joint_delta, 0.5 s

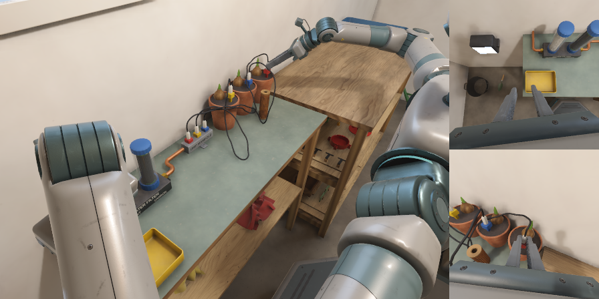R joints 80 74 -73 115 -113 54 -149, 680 -398 180, 73 20 -65, 28 -96 2, 13. L joints 136 90 -106 115 -87 102 -147, 453 567 248, 31 4 -95, 14 -99 0, 39. Torso joints 653. Base. Camera 123 639 691, 47 -60 -65, -79 -61 0

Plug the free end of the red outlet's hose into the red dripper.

R514492505495526534489487 L503502503502501504500500 B500500500
